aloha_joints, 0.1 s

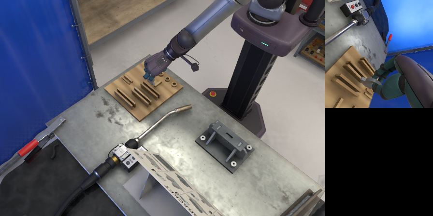R joints -12 49 -33 112 -14 -17 5, 549 -181 166, -1 -45 -89, 100 -1 0, 4, tips 15 34 124, 24 53 125, 6 53 125, -10 42 56, -22 41 51. Torso joints 805. Base. Camera 1091 375 1072, -42 -37 -83, -70 71 3
[-0.214, 0.861, -0.580, 1.949, -0.246, -0.305, 0.090, 0.04, 0.015, 0.034, 0.124, 0.024, 0.053, 0.125, 0.006, 0.053, 0.125, -0.010, 0.042, 0.056, -0.022, 0.041, 0.051, 0.805, 0.000, 0.000, 0.000]

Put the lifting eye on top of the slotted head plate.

[-0.499, 0.854, -0.690, 2.017, -0.072, -0.235, 0.096, 0.00, 0.016, 0.045, 0.121, 0.023, 0.047, 0.123, 0.005, 0.048, 0.123, -0.011, 0.042, 0.057, -0.021, 0.041, 0.051, 0.805, 0.000, 0.000, 0.000]
